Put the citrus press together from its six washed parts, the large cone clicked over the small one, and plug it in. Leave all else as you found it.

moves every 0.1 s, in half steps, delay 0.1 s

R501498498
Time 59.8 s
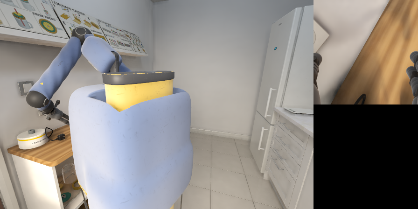C515 R323590493468556576591540509152t500408677i515590678m485590678e390459483

R501494498
R501482498e498488504
R501466498e497470503
R501452498e497458503
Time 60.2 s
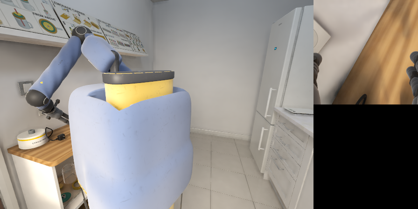C515 R323587493468556576591540509152t500408677i515590678m485590678e390455484

R503446497e503454503
R503446499e505454504
R501450498e502458505
R501456498e498462504
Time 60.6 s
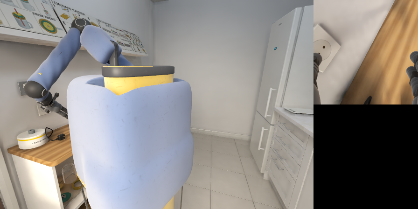C515 R323576493468556576591540509152t500408677i515590678m485590678e391445484

R501458498e497464503
R501458498e497462503
R501456498e497460503
R501454498e497458501
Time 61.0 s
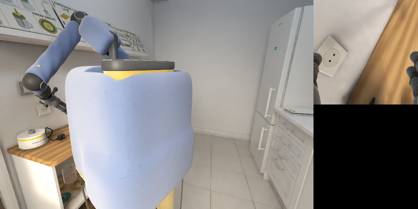C515 R323567493468556576591540509152t500408677i515590678m485590678e391436484

R501460498e495462502
R501472498e490472502
hold
hold
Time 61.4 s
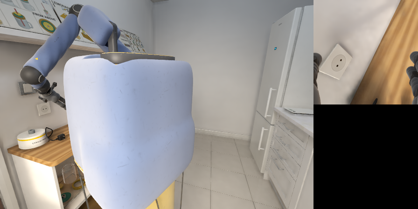C515 R323562493468556576591540509152t500408677i515590678m485590678e390430484

hold
hold
hold
hold
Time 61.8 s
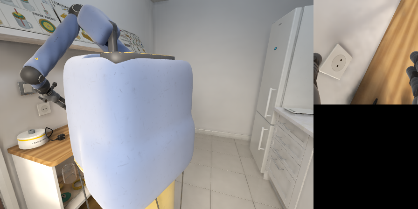C515 R323562493468556576591540509152t500408677i515590678m485590678e390430484

B497499504
B492498509
B487496516
B482494522
B477492529
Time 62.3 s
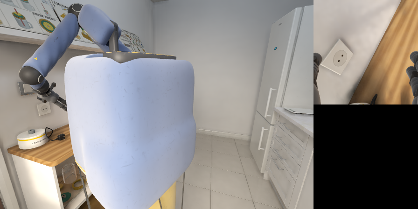C515 R324562487465556575591540512152t500408677i515590678m485590678e392430478

B472491535
B468490541
B463488547
B458485553
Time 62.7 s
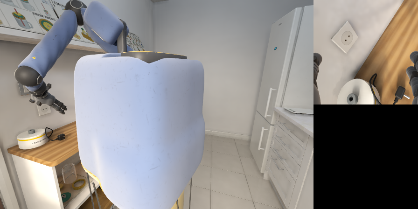C515 R327562466458556571589540522152t500408677i515590678m485590678e396430464

B454484558
B450483562
B447481566
B444479571
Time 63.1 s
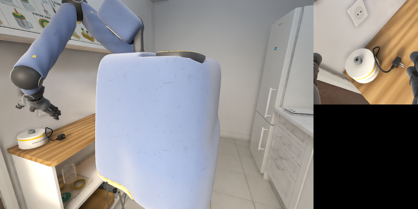C515 R338562434446556563584540537152t500408677i515590678m485590678e407430443

B442479574
B438478578
B435476581
B435475582
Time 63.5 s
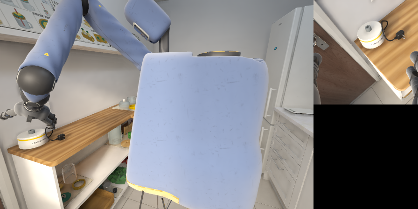C515 R360562397434556549574540554152t500408677i515590678m485590678e425430420

B433475585
B432475587
B432474587
B430473588
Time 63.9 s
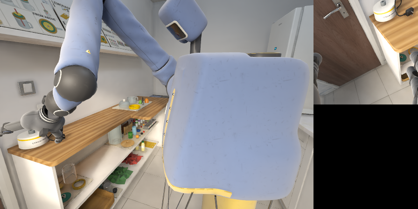C515 R393562362423556531558540571152t500408677i515590678m485590678e450430401

B430474588
B432474586
R501498503 B433475585
B433475585
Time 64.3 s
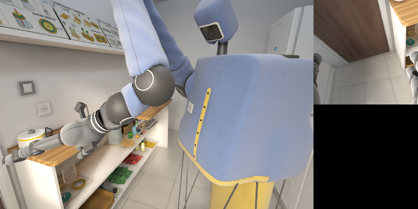C515 R436561336418556511538540584152t500408677i515590678m485590678e481430388

B435476582
B437476579
B440477576
B441478574
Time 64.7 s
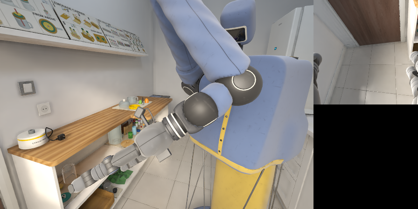C515 R480562322418556491517540590152t500408677i515590678m485590678e511430383

B445481569
B448482566
B452483561
B456484556
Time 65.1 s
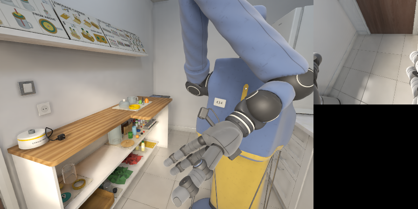C515 R519562318421556474498540592152t500408677i515590678m485590678e536430385

B459485551
B464488544
B469490539
B473491534
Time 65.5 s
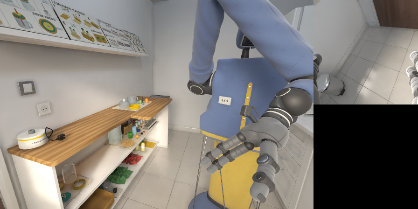C515 R546561321426556463485540590152t500408677i515590678m485590678e553430389

B478493527
B484495520
B489496514
B494498508
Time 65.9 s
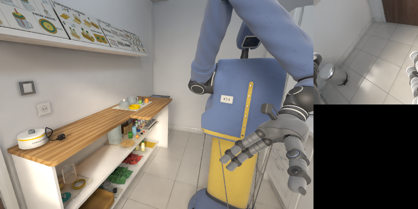C515 R560561324429556458478540589152t500408677i515590678m485590678e561430392

hold
hold
hold
hold
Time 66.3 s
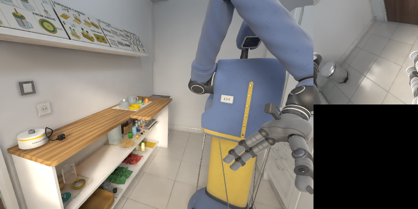C515 R562562324429556457478540589152t500408677i515590678m485590678e561430392

hold
hold
hold
R502498501
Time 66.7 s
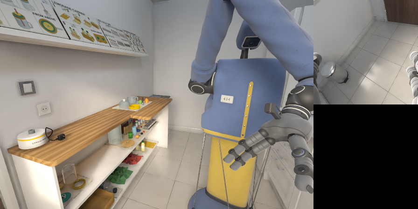C515 R562562324429556457478540589152t500408677i515590678m485590678e561430392

R502494501
R502486501e496490498
R501476503e497480497
R501468503e497472497
R504462502e497468497
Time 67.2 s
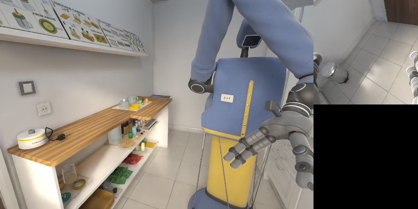C515 R562558324429556457478540589152t500408677i515590678m485590678e561426392

R504454502e496462500
R502446501e494456504
R501450503e495458502
R501454503e496460498
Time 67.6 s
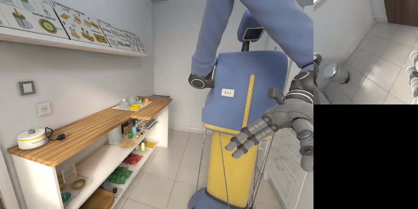C515 R562548324429556457478540589152t500408677i515590678m485590678e561416393

R502456501e497460497
R502456501e497460497
R502454501e497460497
R502454501e496460498
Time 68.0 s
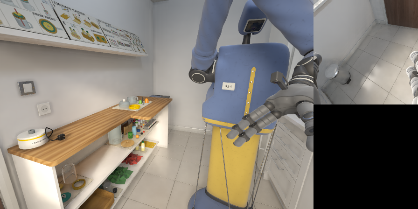C515 R562539324429556457478540589152t500408677i515590678m485590678e561407393

R502456501e496460498
R503460503e497464497
R503456503e496462498
R502456501e496462498
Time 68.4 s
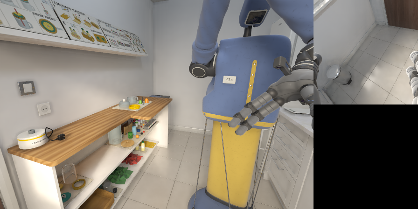C515 R562530324429556457478540589152t500408677i515590678m485590678e561398393

R502458501e497462497
R502460501e498462495
R504456502e497460497
R503456503e497460497
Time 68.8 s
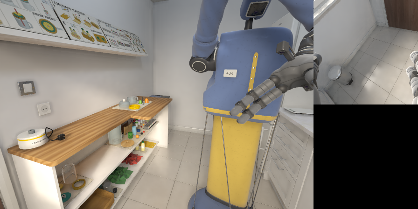C515 R562522324429556457478540589152t500408677i515590678m485590678e561389393

R501454503e496460498
R502454501e496460498
R502456501e497462497
R502454501e496460498
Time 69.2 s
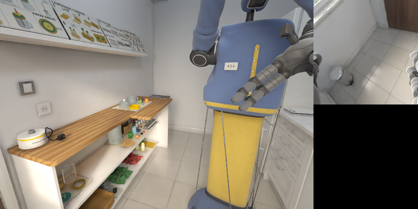C515 R562512324429556457478540589152t500408677i515590678m485590678e561380393

R502454501e496460498
R503456503e497460497
R503458503e497462497
R504456502e496462498
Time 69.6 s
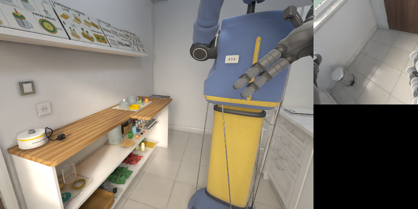C515 R562503324429556457478540589152t500408677i515590678m485590678e561371393

R502456501e496462498
R502456501e497462497
R501456503e497462497
R503460503e498464495
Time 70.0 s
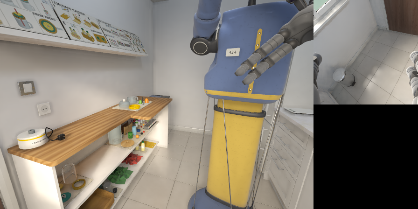C515 R562494324429556457478540589152t500408677i515590678m485590678e561362393

R504468502e500468491
R504476502e500476491
R502484501e498486495
hold
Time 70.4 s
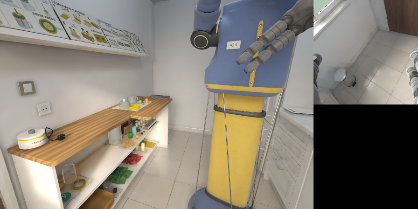C515 R562489324429556457478540589152t500408677i515590678m485590678e561357392

hold
R481500483492500488500e467490514
R457506463485500476500e418490522
R436514451477502463500e363504526
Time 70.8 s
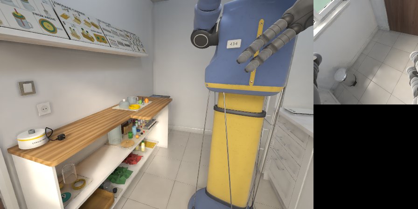C515 R559489321432558455480544587152t500408677i515590678m485590678e555355394

R425522446473502457500
R423524447469504453500
R431526453467504452500
R438528457465504451500e321560546
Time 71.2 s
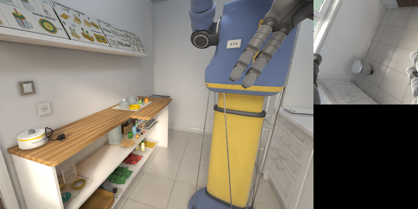C515 R544495310450566445499564577152t500408677i515590678m485590678e520362400

R443530461461508450500e325574552
R448530465458512448500e325590557
R447534472455514444500e323610565
R446534480448520439500e326626573
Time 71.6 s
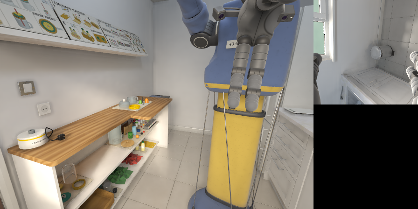C515 R533502301468563429531577555152t500408677i515590678m485590678e487378411

R445534490444526435500e337644578
R447526505442532434500e357650578
R452520518444538435500e382644572
R457512533447544437500
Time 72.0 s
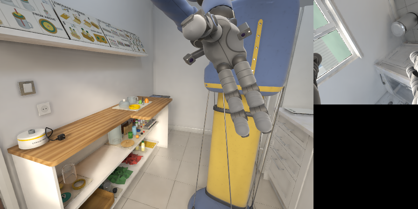C515 R521508299476545414573567514152t500408677i515590678m485590678e460405424

R460506544451548438500
R474502539462538452500
R486500526476524471500
R496494518486516483500
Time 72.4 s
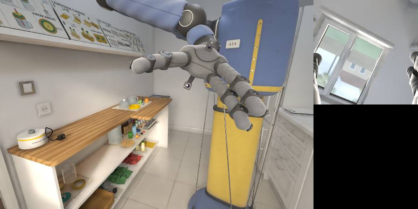C515 R512510307464530412591533474152t500408677i515590678m485590678e447431433

R499494517490514484500e488554512
R497494516490514484500e490558508
R501490513489512486500e488572517
R500496515492512490500e488602521
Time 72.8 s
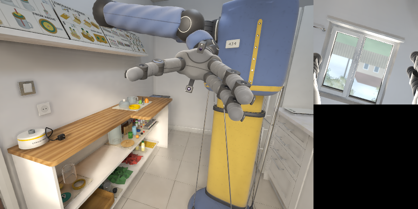C515 R510509310459528413591520463152t500408677i515590678m485590678e443450437

R498494514493510490500e492594523
R503492512493510490500e495588520
R505492513493510492500e499592522
R502492514493510492500e504586524
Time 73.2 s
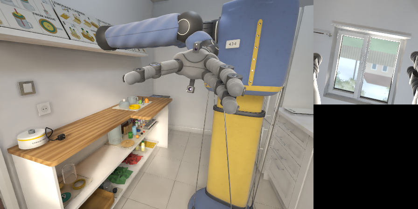C515 R508510312455528415589511456152t500408677i515590678m485590678e443477444

R504490515493508492500e510576526
R504488515493510490500e507570527
R502488516493510490500e510560526
R502490516493510490500e505542522
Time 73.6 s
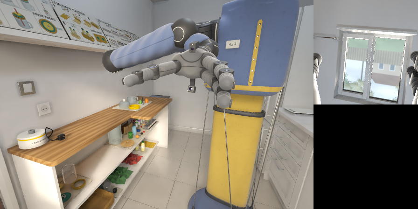C515 R506509315451529418586502450152t500408677i515590678m485590678e447502451

R504488515493510492500e503526517
R499490517491512487500e507534523
R493488525489514482500e511544534
R489488530489518480500e513546539
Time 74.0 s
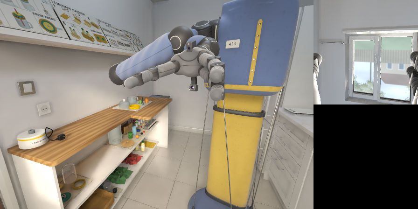C515 R504509318447530420582491443152t500408677i515590678m485590678e452516457

R485488533488520477500e509536537
R474488543485526471500e507532543
R458486558482534461500e511538553
R447488568481538454500e523554556
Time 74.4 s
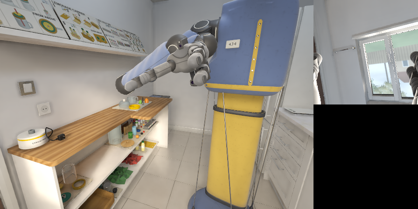C515 R499507327441535427567470432152t500408677i515590678m485590678e458530466

R433494580478542451500e533564563
R422500590477546450500
R409504599478548453500
R400512609479548455500
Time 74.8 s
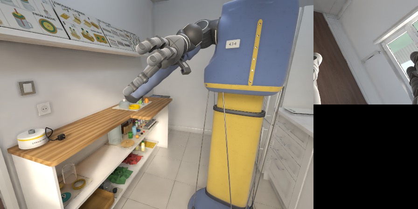C515 R483507344438549439527441424152t500408677i515590678m485590678e469547479

R418512588484540467500
R460506545491522485500
hold
hold
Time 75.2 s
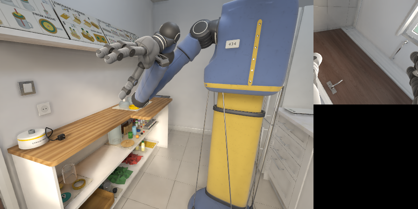C515 R469510359437557447498431428152t500408677i515590678m485590678e472552487

hold
hold
R505496504
R507494503
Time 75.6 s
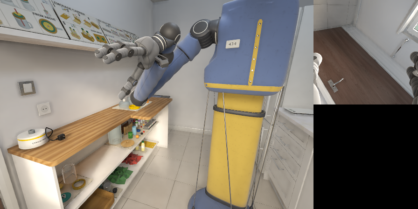C515 R469510359436556448498431427152t500408677i515590678m485590678e471550488

R508494501
hold
hold
hold
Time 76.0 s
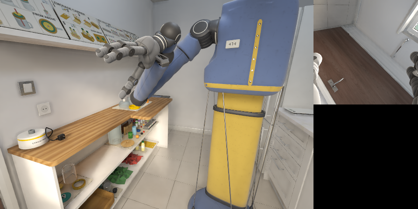C515 R470510359436556448498431427152t500408677i515590678m485590678e471550487

R487504518496508494500
R468514541490518484500
R449526565484530477500
R433534584477540472500e512510585
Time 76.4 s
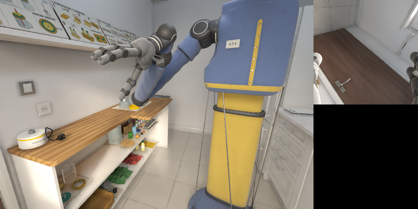C515 R463513367436560452483428433152t500408677i515590678m485590678e473553494

R422540603475548469500
R419544617471554467500
R422546625468558468500
R427544627469560473500
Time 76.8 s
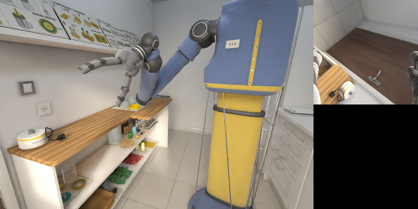C515 R445523391436567462444425463152t500408677i515590678m485590678e479557515

R432542630470562475500e524490616
R438540632469562477500e530488613
R440538637468562479500e540492610
R445536640468562483500e546492607
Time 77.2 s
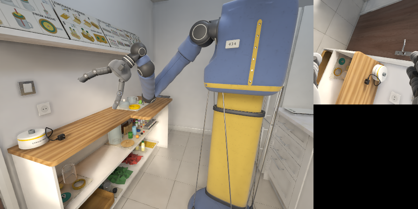C515 R431533420435571474425435510152t500408677i515590678m485590678e488557538

R452534641469562486500e550490604
R454532644470562489500e554488599
R457530648470562493500e558488594
R464528648469562495500e562490590
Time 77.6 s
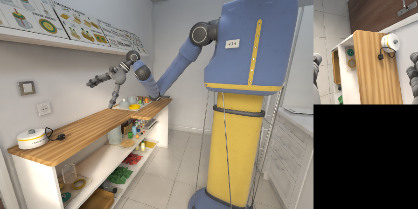C515 R421540451433573485434450556152t500408677i515590678m485590678e502557556

R470524649472560498500
R473522652476560500500
R477520652477558503500
R480516656478558505500e571486567
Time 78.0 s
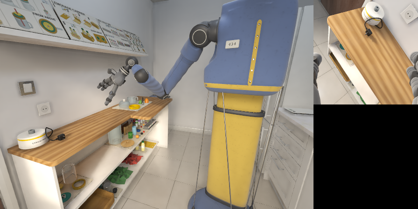C515 R415546483431572499464466587152t500408677i515590678m485590678e518557571

R487514654480556506500e569480566
R490510658482554510500e567480561
R494508658484552510500e567484555
R500506656488550512500e566484548
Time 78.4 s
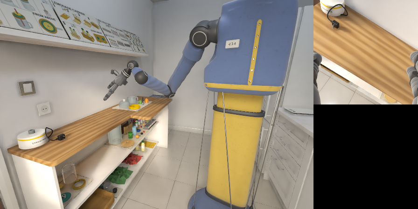C515 R412549517430570515501480598152t500408677i515590678m485590678e533556582

R504502656490546513500e563484544
R508500657492546512500e560486536
R510496656494544513500e557490528
R512492657498542514500e565508507
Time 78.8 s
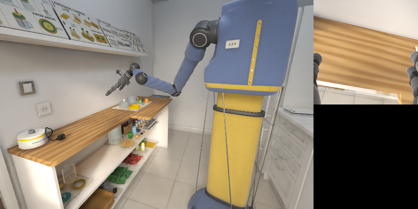C515 R414549550432566532533489594152t500408677i515590678m485590678e547554588

R519490658499540513500e563518496
R522488655501538512500
R524484656501536512500
R525482654504534511500
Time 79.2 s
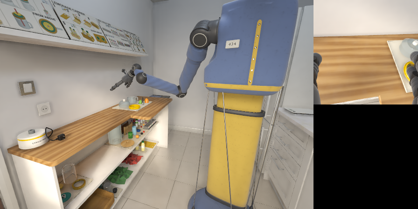C515 R418546584437561549557494582152t500408677i515590678m485590678e558560584

R529482654506532507500
R532478653505530504500
R536476653504528502500
R539474652504526500500
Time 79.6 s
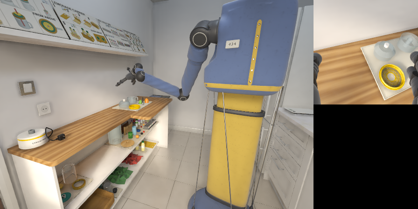C515 R425542617447558561573495568152t500408677i515590678m485590678e561565578

R543476651501524498500
R548476651498522495500
R555482650494518493500
R560488644491512491500
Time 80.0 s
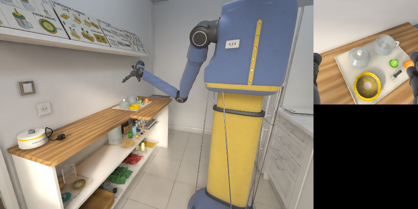C515 R435538649458562566582493557152t500408677i515590678m485590678e553568572

R564498630485506493500
R562506611483502494500
R552516583482500496500
R542518558486498498500
